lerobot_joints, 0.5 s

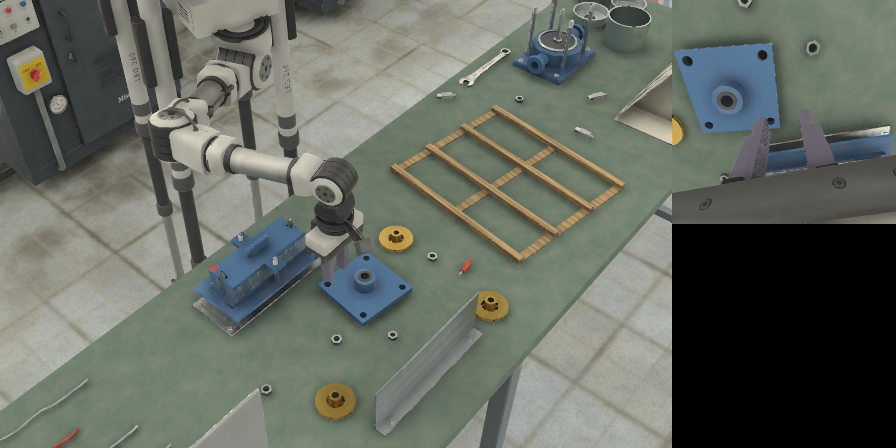R joints 53 101 -85 85 -80 97 14, 796 -103 134, -2 -1 -100, 32 -95 0, 30. Torso joints 613. Base. Camera 1686 -618 1280, -61 36 -71, 52 85 -2
{"j1.pos": 53.3, "j2.pos": 100.7, "j3.pos": -85.0, "j4.pos": 84.5, "j5.pos": -79.7, "j6.pos": 97.1, "j7.pos": 13.8, "grip.pos": 27, "t1.pos": 613.4, "forward.pos": 0.0, "left.pos": 0.0, "turn_left.pos": 0.0}

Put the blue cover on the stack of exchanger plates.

{"j1.pos": 36.2, "j2.pos": 95.8, "j3.pos": -88.7, "j4.pos": 62.9, "j5.pos": -85.9, "j6.pos": 94.6, "j7.pos": -45.8, "grip.pos": 27, "t1.pos": 613.3, "forward.pos": 0.0, "left.pos": 0.2, "turn_left.pos": 0.0}
